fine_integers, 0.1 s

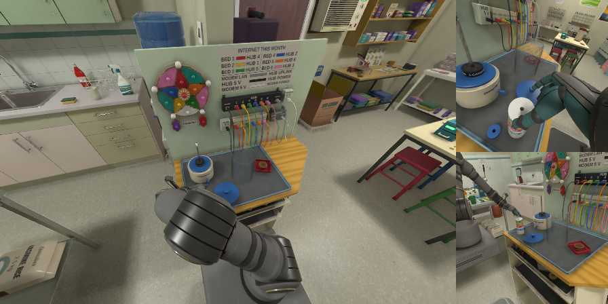R 428 146 154, 53 2 -85, 2 -100 -1, 49, tips 13 -3 104, 13 81 105, 6 37 62. Base. Head -18 44. Camera 17 135 766, 68 -22 -69, -31 -95 0
42802,14555,15408,-30097,-311,-8605,4888,1301,-261,10445,1263,8123,10534,564,3652,6207,0,0,0,-3146,7679

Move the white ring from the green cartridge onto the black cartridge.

41927,14999,15059,-30117,-278,-8588,4843,1298,-255,10447,1269,8118,10538,565,3653,6219,-2,7,2,-3127,7682
